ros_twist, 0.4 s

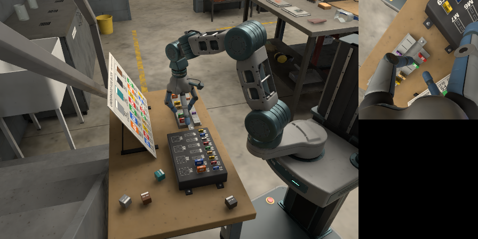R 358 -391 83, 0 2 -100, 96 -28 -1, 39, tips 0 -29 158, 124 0 138, 0 29 158, -124 0 138. Base. Camera 760 437 745, -33 -71 -62, -89 46 -5

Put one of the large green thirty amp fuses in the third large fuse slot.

twist: {linear: {x: -0.008, y: -0.029, z: -0.075}, angular: {x: 0.00, y: 0.00, z: 0.00}}
gripper: {position: 0.039}
thumb: {thumb_x: 0.000, thumb_y: 0.000, thumb_z: 0.000}
index: {index_x: 0.000, index_y: 0.000, index_z: 0.000}
middle: {middle_x: 0.000, middle_y: 0.000, middle_z: 0.000}
ring: {ring_x: 0.000, ring_y: 0.000, ring_z: 0.000}
cmd_vel: {linear: {x: 0.000, y: 0.000}, angular: {z: 0.000}}
